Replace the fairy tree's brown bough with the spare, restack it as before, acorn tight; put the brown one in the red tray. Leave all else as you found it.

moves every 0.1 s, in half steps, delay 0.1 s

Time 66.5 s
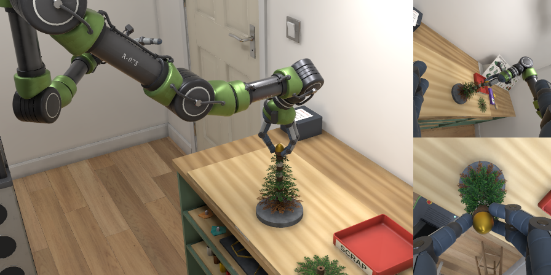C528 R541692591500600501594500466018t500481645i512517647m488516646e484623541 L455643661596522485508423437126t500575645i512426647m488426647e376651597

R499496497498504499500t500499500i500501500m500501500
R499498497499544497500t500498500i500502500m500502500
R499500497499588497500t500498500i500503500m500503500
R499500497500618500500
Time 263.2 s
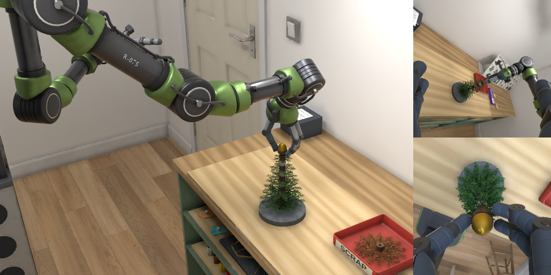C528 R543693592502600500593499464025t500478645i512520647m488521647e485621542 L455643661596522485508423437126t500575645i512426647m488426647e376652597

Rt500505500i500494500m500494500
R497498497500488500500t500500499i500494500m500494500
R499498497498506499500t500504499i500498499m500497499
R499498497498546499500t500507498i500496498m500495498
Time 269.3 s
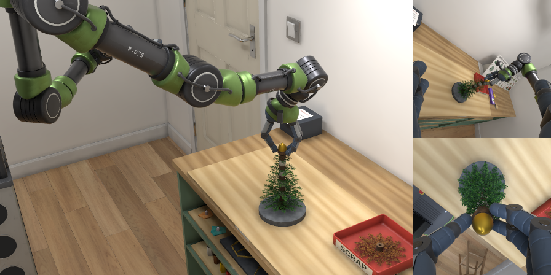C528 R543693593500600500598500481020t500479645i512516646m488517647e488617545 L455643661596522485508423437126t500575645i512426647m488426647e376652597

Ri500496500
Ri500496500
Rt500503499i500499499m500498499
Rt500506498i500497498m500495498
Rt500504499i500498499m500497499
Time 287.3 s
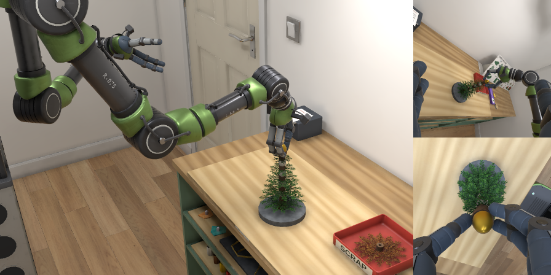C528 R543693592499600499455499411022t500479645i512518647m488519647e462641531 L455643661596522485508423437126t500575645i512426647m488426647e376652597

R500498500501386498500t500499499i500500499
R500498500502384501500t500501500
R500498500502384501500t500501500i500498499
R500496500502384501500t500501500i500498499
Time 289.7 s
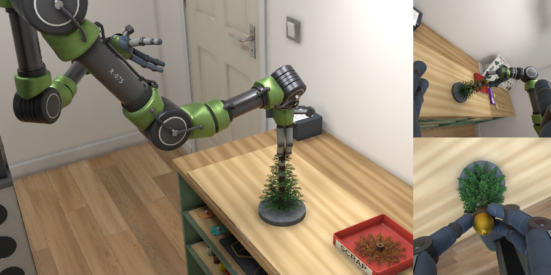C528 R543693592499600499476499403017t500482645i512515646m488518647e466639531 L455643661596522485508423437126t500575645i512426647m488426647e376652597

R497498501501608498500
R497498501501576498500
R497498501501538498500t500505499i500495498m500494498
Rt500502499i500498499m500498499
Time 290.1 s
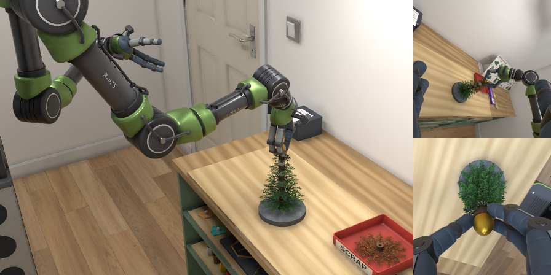C528 R543693592499600500438499421017t500482645i512515646m488518647e461642531 L455643661596522485508423437126t500575645i512426647m488426647e376652597

R498498499499496497500t500499500i500501500m500501500
R496500501498456499500t500498500i500502500m500502500
R496500501498412499500t500497500i500503500m500503500
R496498499500378500500
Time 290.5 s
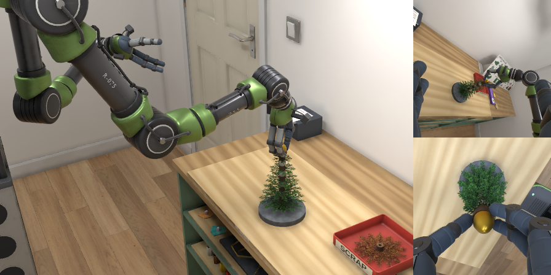C528 R543693592500600499458499409022t500479645i512518647m488520647e462641531 L455643661596522485508423437126t500575645i512426647m488426647e376652597

R500498500502368501500
R500498500502366501500t500501500
R500498500502366501500
R498496499502366501500
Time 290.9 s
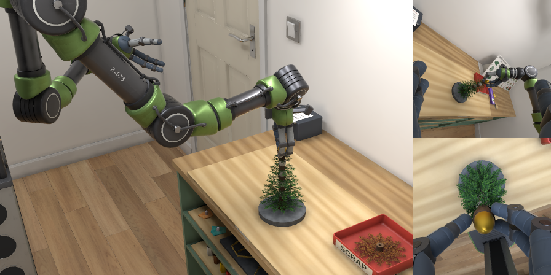C528 R543693592501600499537498407024t500479645i512519647m488522647e473634534 L455643661596522486508423437126t500575645i512426647m488426647e376652597

R498496499502366501500
R496496499499366502500t500499500i500502500
R496496499499374502500t500502501i500496500m500495500
R496496499499414502500t500499501i500495500m500494500
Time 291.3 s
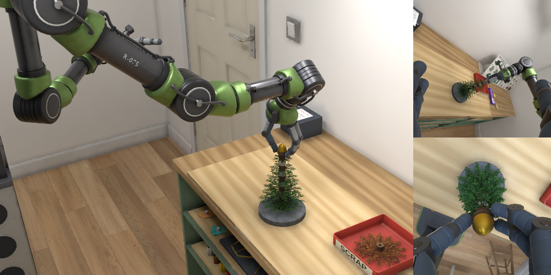C528 R543693593501600500593499464024t500479645i512519647m488521647e485621543 L455643661596522485508423437126t500575645i512426647m488426647e376652597

hold
R497498497500488500500t500498500i500495500m500499500
Ri500495500
Ri500498500m500500499
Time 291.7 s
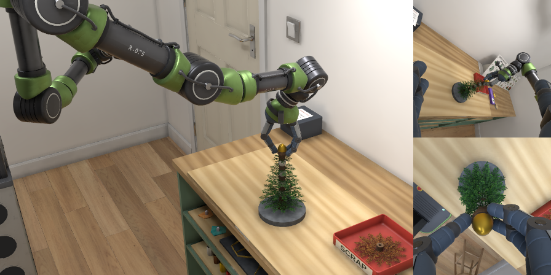C528 R543693592501600500598499482021t500478646i512514647m488518647e488617545 L455643661596522485508423437126t500575645i512426647m488426647e376652597

Rt500505499i500498499m500495499
Rt500508498i500495498m500493498
Rt500510497i500493497m500491497
Rt500509497i500493497m500491497
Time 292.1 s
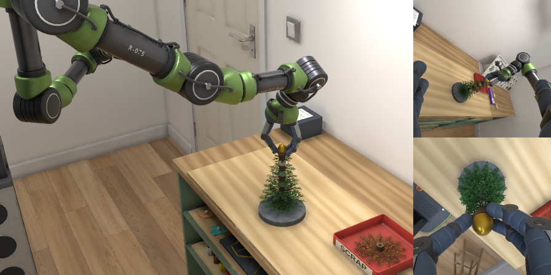C528 R543693592501600500598499482016t500481645i512513646m488517647e488617545 L455643661596522485508423437126t500575645i512426647m488426647e376652597

R497498497t500513495i500490496m500488496
R495500496500502500500i500489496m500487496
R495502496t500514494i500489495m500486495
R495504496500506500500i500488495
R497506497500524500500t500516493i500487494m500485494
R497506497500542500500t500517493i500485494m500483493
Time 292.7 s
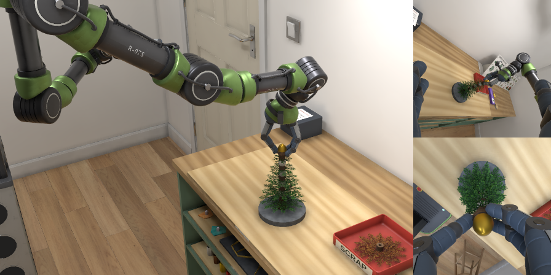C528 R543693592501600500598499479015t500482644i512513646m488517647e487618544 L455643661596522485508423437126t500575645i512426647m488426647e376652597

R497508497502554501500t500518493m500482493
R497508497502560501500t500518492i500485494
R497508497502560501500
R495508496499560502500
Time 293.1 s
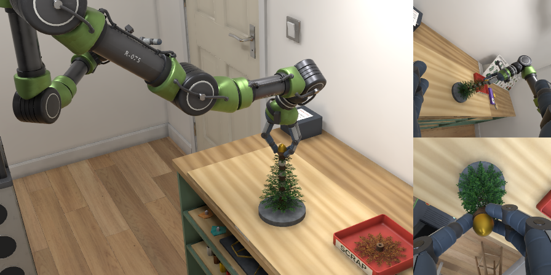C528 R543694592501600500584499445014t500483644i512512646m488516646e483625540 L455643661596522485508423437126t500575645i512426647m488426647e376652597

R495508496499560502500
R497508497499562502500
R495508496502562501500
R495508496502562501500
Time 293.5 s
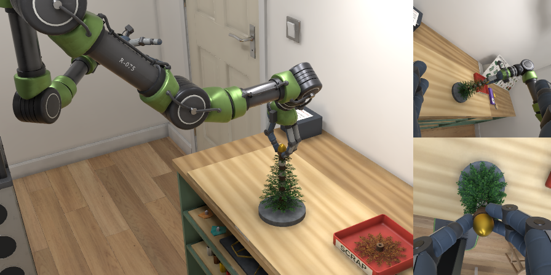C528 R543694592501600499562499422014t500483644i512513646m488516646e478630536 L455643661596522485508423437126t500575645i512426647m488426647e376652597

R494508498500560500500
R494508498500560500500
R494508498500560500500
R494508498502562501500
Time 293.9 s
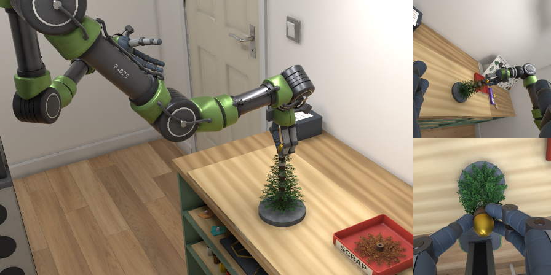C528 R543694592501600499530499405014t500483644i512513646m488516646e472636533 L455643661596522485508423437126t500575645i512426647m488426647e376652597

R494508498502562501500
R494508498500560500500
R494508498499560502500
R494508500499560502500
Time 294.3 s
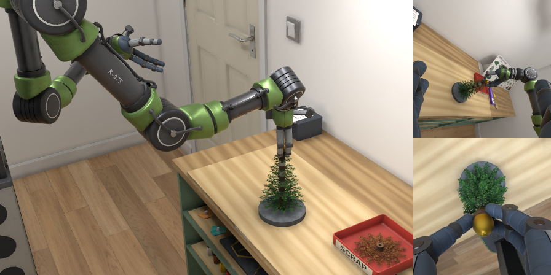C528 R543694592500600499488499401014t500483644i512513646m488516646e466639531 L455643661596522485508423437126t500575645i512426647m488426647e376652597

R494508500502562501500
R494508500502562501500
R494508500500560500500
R496508501500556500500
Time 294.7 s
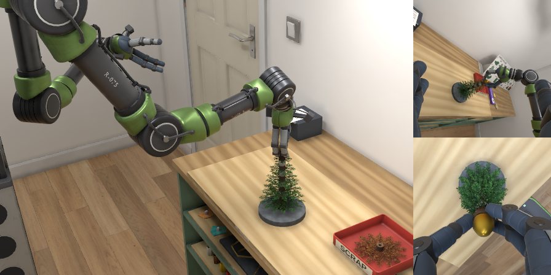C528 R543694592500600499453499412014t500483644i512513646m488516646e462641530 L455643661596522485508423437126t500575645i512426647m488426647e376652597

R496508501500540500500
hold
hold
hold
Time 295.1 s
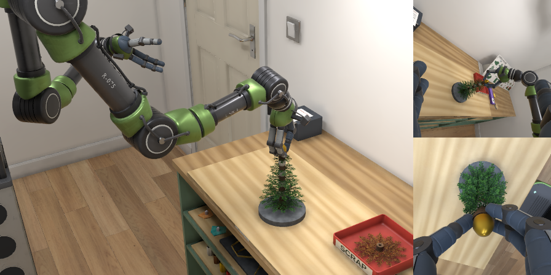C528 R543694592500600499439499421014t500483644i512513646m488516646e461642531 L455643661596522485508423437126t500575645i512426647m488426647e376652597

hold
R494498500t500509497i500492497m500490497
R494490500500494500500t500499500i500499500m500499500
R494490500500456500500t500499500i500502500m500502500
R496492501500412500500t500498500i500503500m500503500
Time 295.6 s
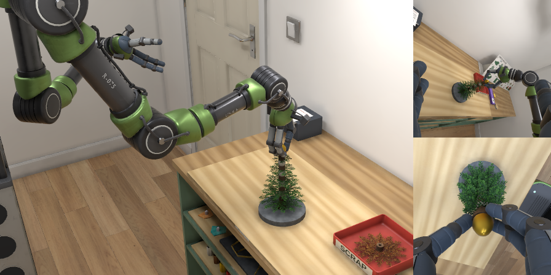C528 R543693592500600499445499416018t500480644i512514646m488517647e461642530 L455643661596522485508423437126t500575645i512426647m488426647e376652597

R497494501502380501500t500498500i500503500m500504500
R498496499502370501500m500503500
R500496500502368501500i500500499
R500496500502368501500t500501500
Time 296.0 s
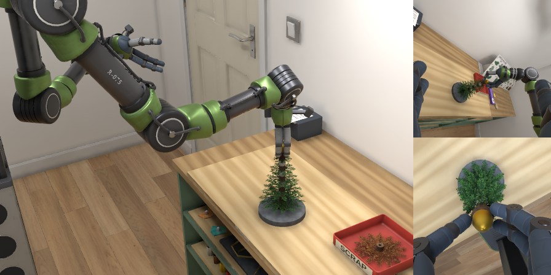C528 R542693592500600498518498402024t500478644i512518647m488520647e470637533 L455643661596522486508423437126t500575645i512426647m488426647e376652597

R499496502502366501500t500502500
R498498499502366501500
R496496499502366501500
R495496496499374502500t500498501i500501500m500496500
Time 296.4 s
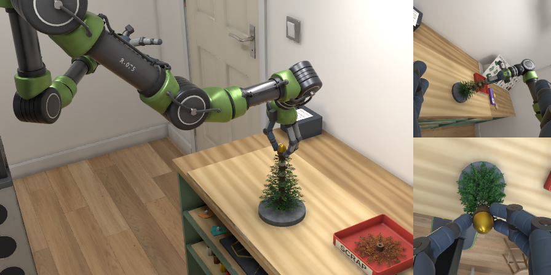C528 R543693592501600500585499447022t500480644i512517646m488521647e482625540 L455643661596522485508423437126t500575645i512426647m488426647e376652597

R494496498499414502500t500497501i500502501m500495500
R496496499499458502500m500495500
Rt500500501i500501500m500499499
Rt500504499i500497499m500497498
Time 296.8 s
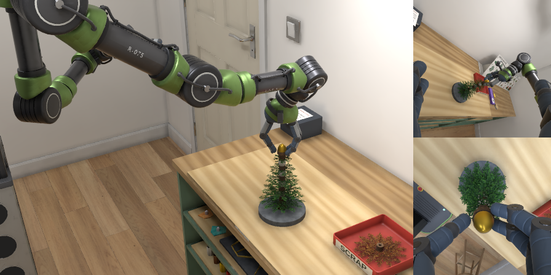C528 R542692592500600500598500482024t500477645i512519647m488518647e487618545 L455643661596522485508423437126t500575645i512426647m488426647e376652597

Rt500508498i500495499m500495498
Rt500509497i500494498m500493498
Rt500505498i500496499m500495498
Rt500505498i500496499m500494498
R499502497t500510497i500492498m500490497
R497506497500502500500t500512496i500490497m500488496
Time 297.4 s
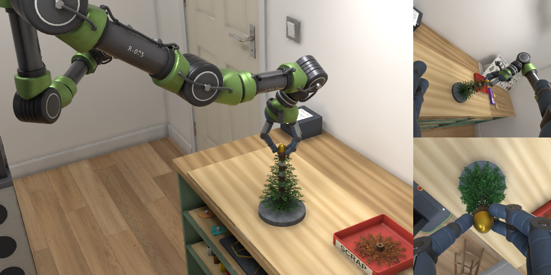C528 R542693592500600500598500482019t500481644i512516646m488517646e487618545 L455643661596522485508423437126t500575645i512426647m488426647e376652597

R497508497
R497510497500506500500t500515494i500490496m500487495
R497510497500522500500t500516494i500488496m500485495
R497512497500542500500t500518492i500487495m500484494
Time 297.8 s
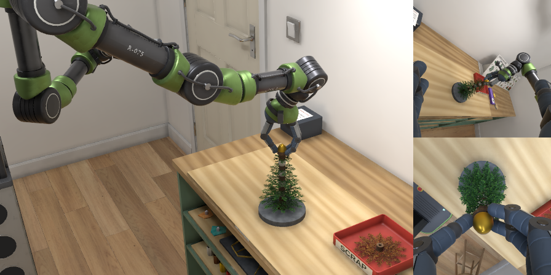C528 R543693592501600500598499479017t500482644i512515645m488516646e487618545 L455643661596522485508423437126t500575645i512426647m488426647e376652597

R497512497500554500500
R497512497500560500500i500489496m500483494
R495510496502562501500t500517493i500491497
R495508496502560501500
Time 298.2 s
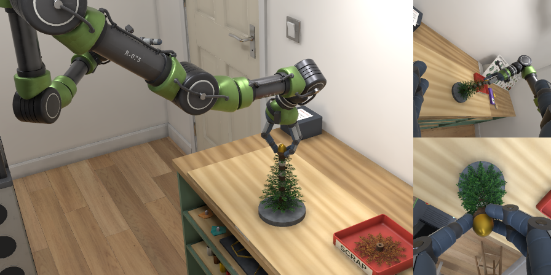C528 R543694593501600500584499446015t500483643i512512644m488517646e483624540 L455643661596522485508423437126t500575645i512426647m488426647e376652597

R495508496502548501500
R495506496499534502500m500481493
R495506496499526502500
R499498497500494500500
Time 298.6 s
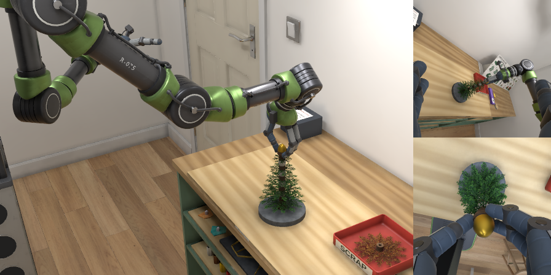C528 R543694593501600500570499428015t500483643i512512644m488517646e480628538 L455643661596522485508423437126t500575645i512426647m488426647e376652597

hold
hold
hold
hold
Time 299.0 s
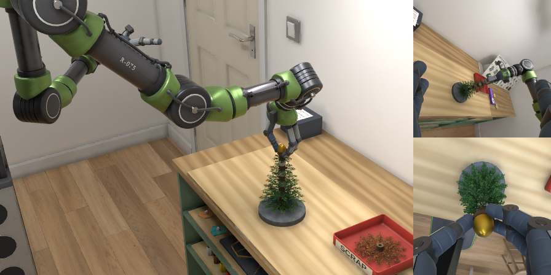C528 R543694593501600500573499432015t500482644i512513645m488517646e480628538 L455643661596522485508423437126t500575645i512426647m488426647e376652597

Rt500510497i500495498m500489496
Rt500502500i500499500m500498500
Rt500499500i500501500m500501500
Rt500498500i500503500m500503500
Rt500497500i500503500m500503500
R498500499
Ri500502500m500502500
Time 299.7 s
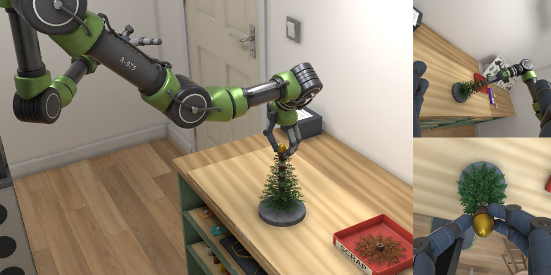C528 R543694593501600500573499432023t500479644i512517645m488521647e480628538 L455643661596522485508423437126t500575645i512426647m488426647e376652597

Ri500503500m500503500
Ri500505501
Rt500498501i500505501
R499490497t500492501i500510501m500506500
R499466497t500491501i500509501m500507500
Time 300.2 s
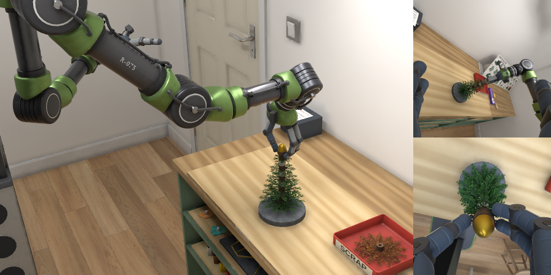C528 R543694593501600500573499432029t500476645i512522646m488524647e480628538 L455643661596522485508423437126t500575645i512426647m488426647e376652597

R497440497
R496420494
R491420488500502500500i500502500
R486430480500510500500t500499500
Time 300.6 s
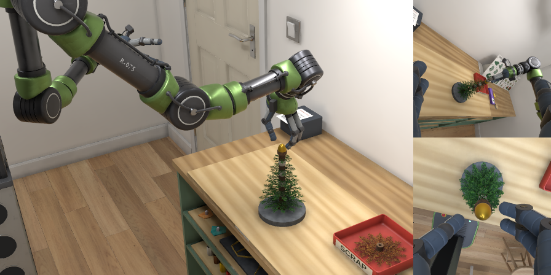C528 R542682592501600500573499431042t500470645i512529647m488530647e479629537 L455643661596522485508423437126t500575645i512426647m488426647e376652597

R479448471500520500500
R471466462500530500500
R468478454500538500500
R463486448500540500500
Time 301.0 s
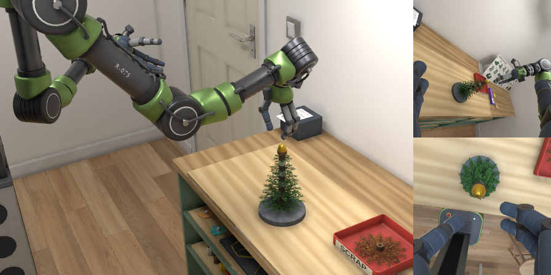C528 R538674586502600500561499421043t500469645i512530646m488530647e473635532 L455643661596522485508423437126t500575645i512426647m488426647e376652597

R462488446500542500500
R460490445501542503500
R460490445501542503500
R461492450500538500500
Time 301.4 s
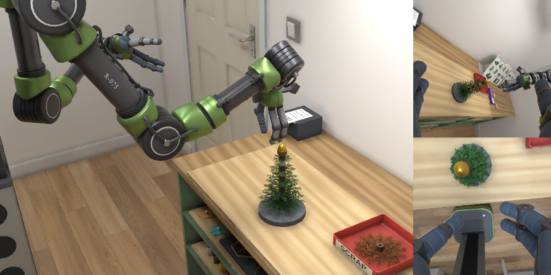C528 R531672577501600500538500408043t500469645i512530646m488530647e463642525 L455643661596522485508423437126t500575645i512426647m488426647e376652597

R468492454500534500500
R474494465500526500500
R483496477500518500500
R490498488
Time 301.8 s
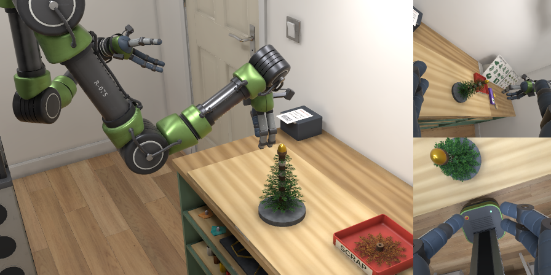C528 R526671570501600500520500402043t500469645i512530646m488530647e456646520 L455643661596522485508423437126t500575645i512426647m488426647e376652597

R496498494
hold
hold
hold
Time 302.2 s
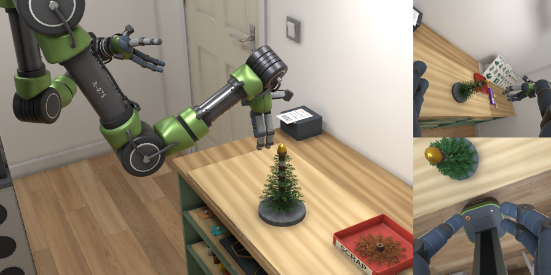C528 R526671570501600500520500402043t500469645i512530646m488530647e455646520 L455643661596522485508423437126t500575645i512426647m488426647e376652597

hold
hold
hold
hold
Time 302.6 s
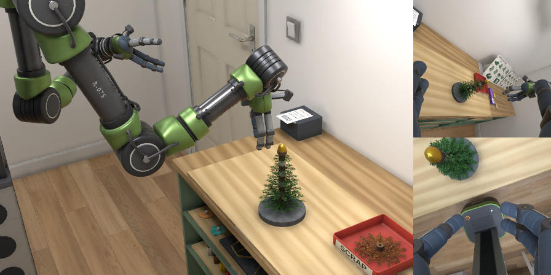C528 R526671570501600500520500402043t500469645i512530646m488530647e455646520 L455643661596522485508423437126t500575645i512426647m488426647e376652597

hold
hold
hold
hold
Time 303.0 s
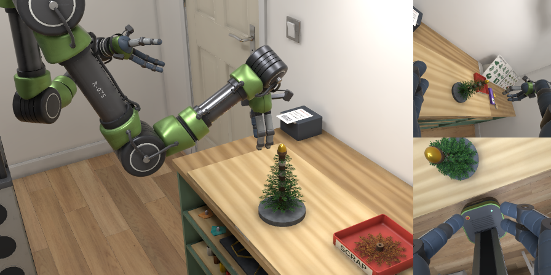C528 R526671570501600500520500402043t500469645i512530646m488530647e455646520 L455643661596522485508423437126t500575645i512426647m488426647e376652597

done
